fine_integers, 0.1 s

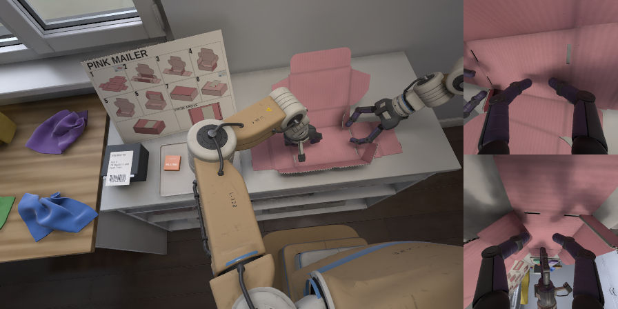R 470 -81 805, 3 57 -82, -100 0 -3, 38, tips 0 -27 145, 0 28 146. L 458 68 785, 14 -34 -93, 8 94 -33, 27, tips 0 21 146, 0 -23 146. Base. Camera 108 282 1559, 40 4 -91, -9 -99 -8
46961,-8111,80520,-18723,18495,5569,3836,0,-2719,14526,0,2777,14646,45814,6842,78530,796,29429,-5150,2711,0,2107,14552,0,-2264,14631,0,0,0

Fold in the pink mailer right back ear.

46998,-8130,80468,-18721,18497,5578,3945,0,-2777,14581,0,2735,14626,45462,6790,77083,782,29505,-5350,4714,0,4051,14995,0,-2251,14648,3,2,0
